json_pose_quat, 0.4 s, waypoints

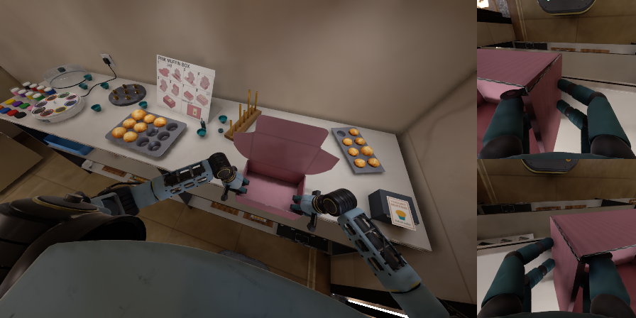R 404 -148 31, 18 25 -95, 0 97 26, 6, tips 19 -11 130, 19 11 128, -19 12 130, -19 -10 129. L 408 112 38, 17 -25 -95, 2 97 -25, 3, tips 19 8 128, 19 -11 127, -19 -12 128, -19 7 128. Base. Head 18 55. Camera 121 22 692, 54 18 -82, 31 -95 0
{"right": {"position": [0.404, -0.148, 0.031], "rotation": [0.088, 0.012, 0.988, 0.129], "gripper": 0.006, "thumb": [0.019, -0.011, 0.130], "index": [0.019, 0.011, 0.128], "middle": [-0.019, 0.012, 0.130], "ring": [-0.019, -0.010, 0.129]}, "left": {"position": [0.408, 0.112, 0.038], "rotation": [0.084, 0.001, 0.988, -0.129], "gripper": 0.003, "thumb": [0.019, 0.008, 0.128], "index": [0.019, -0.011, 0.127], "middle": [-0.019, -0.012, 0.128], "ring": [-0.019, 0.007, 0.128]}, "base": [0.000, 0.000, 0.000], "head": [0.315, 0.959]}

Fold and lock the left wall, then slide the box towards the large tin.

{"right": {"position": [0.404, -0.148, 0.030], "rotation": [0.087, 0.012, 0.988, 0.130], "gripper": 0.032, "thumb": [0.019, -0.026, 0.131], "index": [0.019, 0.023, 0.131], "middle": [-0.019, 0.023, 0.131], "ring": [-0.019, -0.025, 0.130]}, "left": {"rotation": [0.085, 0.000, 0.988, -0.130], "gripper": 0.001, "thumb": [0.019, 0.006, 0.127], "index": [0.019, -0.012, 0.127], "middle": [-0.019, -0.009, 0.127], "ring": [-0.019, 0.001, 0.126]}}
